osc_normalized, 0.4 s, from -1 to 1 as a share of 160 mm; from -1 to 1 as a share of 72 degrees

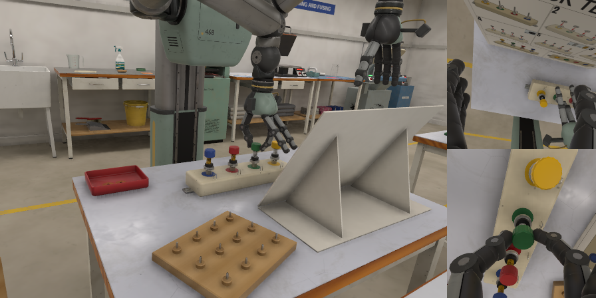R 407 -78 111, 0 0 -100, 98 21 0, 22, tips 0 -19 146, 23 104 128, 0 21 148, -23 104 128. L 620 95 312, 0 0 -100, 0 -100 0, 126, tips 0 76 145, 23 -74 147, 0 -74 147, -23 -74 147. Base. Camera 982 -713 357, -71 63 -30, 65 76 7

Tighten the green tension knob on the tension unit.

[0.000, 0.000, 0.000, 0.000, 0.000, 0.000, 0.25, 0.000, -0.202, 0.024, 0.000, 0.000, 0.000, 0.000, 0.191, 0.039, 0.000, 0.000, 0.000, 0.000, 0.000, 0.000, 0.000, 0.000, 0.000, -1.00, 0.000, 0.000, 0.000, 0.000, 0.000, 0.000, 0.000, 0.000, 0.000, 0.000, 0.000, 0.000, 0.000, 0.000, 0.000]
